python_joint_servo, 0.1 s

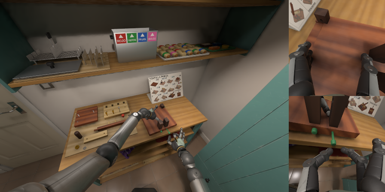R joints -23 3 1 102 -7 -19 69, 512 -229 33, 86 9 -49, 29 -89 35, 20, tips 0 -20 144, 23 92 137, 0 18 146, -23 94 136. L joints 34 -9 -23 48 -26 -39 86, 693 -110 63, 45 -50 -74, -80 -59 -9, 126, tips 0 77 145, 23 -74 146, 0 -74 147, -23 -75 146. Torso joints 922. Base. Head 0 41. Camera 131 1 798, 76 0 -66, 0 -100 0
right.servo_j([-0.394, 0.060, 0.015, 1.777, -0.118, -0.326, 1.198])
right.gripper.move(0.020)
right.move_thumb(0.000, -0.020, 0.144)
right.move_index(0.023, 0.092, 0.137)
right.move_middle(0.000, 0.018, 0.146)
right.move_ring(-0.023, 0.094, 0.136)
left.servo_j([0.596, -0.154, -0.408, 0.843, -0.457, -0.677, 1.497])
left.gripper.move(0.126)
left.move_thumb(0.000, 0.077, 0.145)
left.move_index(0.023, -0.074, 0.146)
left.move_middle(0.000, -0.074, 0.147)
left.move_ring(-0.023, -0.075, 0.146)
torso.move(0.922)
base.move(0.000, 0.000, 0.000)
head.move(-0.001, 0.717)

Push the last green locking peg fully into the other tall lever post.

right.servo_j([-0.382, 0.080, 0.036, 1.781, -0.145, -0.341, 1.226])
right.gripper.move(0.021)
right.move_thumb(0.000, -0.020, 0.145)
right.move_index(0.023, 0.101, 0.131)
right.move_middle(0.000, 0.018, 0.147)
right.move_ring(-0.023, 0.102, 0.130)
left.servo_j([0.601, -0.160, -0.436, 0.790, -0.413, -0.643, 1.471])
left.gripper.move(0.118)
left.move_thumb(0.000, 0.069, 0.148)
left.move_ring(-0.023, -0.069, 0.148)
torso.move(0.921)
